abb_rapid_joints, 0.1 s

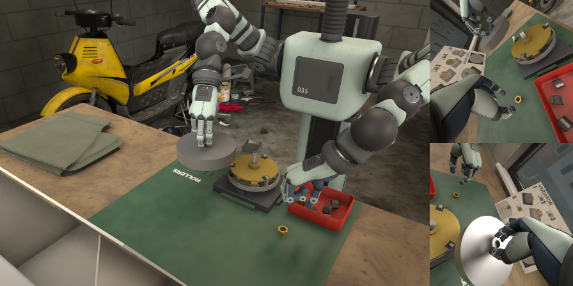R joints 135 20 54 88 44 -16 -40, 586 -76 155, 1 -1 -100, 90 43 0, 20, tips 11 23 104, 19 55 105, 5 57 105, -8 36 46. L joints 129 26 32 77 9 -44 -74, 595 150 90, -1 0 -100, -42 91 0, 16, tips 13 -19 105, 13 -59 106, 6 -37 62, -9 -34 55. Torso joints 630. Base. Camera 1122 312 519, -72 -49 -49, -57 82 1
T_ROB_R: MoveAbsJ [134.9,20.1,54.2,87.6,44.4,-15.8,-40.3], vmax, fine, tool0;
T_ROB_R: g_MoveTo 19.6;
T_ROB_R: Set_thumb [11.0,23.4,103.8];
T_ROB_R: Set_index [19.1,54.7,104.9];
T_ROB_R: Set_middle [4.7,56.5,104.8];
T_ROB_R: Set_ring [-8.3,36.5,46.4];
T_ROB_L: MoveAbsJ [129.1,25.8,32.1,77.0,8.8,-43.7,-74.3], vmax, fine, tool0;
T_ROB_L: g_MoveTo 16.4;
T_ROB_L: Set_thumb [12.7,-18.8,104.9];
T_ROB_L: Set_index [13.0,-59.1,105.6];
T_ROB_L: Set_middle [5.7,-36.5,62.4];
T_ROB_L: Set_ring [-8.5,-34.0,55.3];
Set_torso [630.2];
Set_base [0.0,0.0,0.0];

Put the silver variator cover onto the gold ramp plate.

T_ROB_R: MoveAbsJ [137.3,17.9,58.4,96.6,47.2,-11.6,-30.9], vmax, fine, tool0;
T_ROB_R: g_MoveTo 5.1;
T_ROB_R: Set_thumb [14.6,51.0,92.0];
T_ROB_R: Set_index [17.5,40.9,99.8];
T_ROB_R: Set_middle [4.4,42.9,99.3];
T_ROB_R: Set_ring [-8.2,36.1,46.7];
T_ROB_L: MoveAbsJ [124.2,23.2,33.1,74.9,7.2,-40.5,-73.7], vmax, fine, tool0;
T_ROB_L: Set_thumb [12.8,-19.2,104.9];
T_ROB_L: Set_index [13.0,-59.2,105.5];
T_ROB_L: Set_middle [5.7,-36.5,62.5];
T_ROB_L: Set_ring [-8.5,-33.3,54.7];
Set_base [0.0,0.1,0.0];
